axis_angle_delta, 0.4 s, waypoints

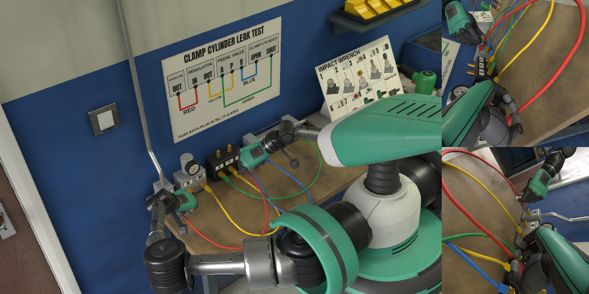R 576 -41 85, 47 -6 -88, 13 99 1, 0, tips 18 38 107, 19 54 109, 7 45 62, -10 44 56, -22 42 51. L 584 219 31, 40 3 -91, -5 100 0, 0, tips 18 -39 107, 19 -53 109, 6 -45 63, -10 -43 55, -22 -42 50. Base. Camera -374 671 1139, 66 -43 -62, -58 -81 -6

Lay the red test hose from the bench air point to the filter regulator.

right position: 0.0 0.0 0.0; thumb: 0.2 1.4 -0.8; index: 0.3 -1.4 -0.9; middle: 0.0 0.0 0.0; ring: 0.0 0.0 -0.1; little: 0.0 0.0 -0.1
left position: 0.2 -0.1 0.2; thumb: 0.1 -1.3 -0.8; index: 0.3 1.3 -0.9; middle: 0.0 0.0 0.0; ring: -0.1 0.0 0.0; little: 0.0 0.0 0.0
base: 0.0 0.0 0.0
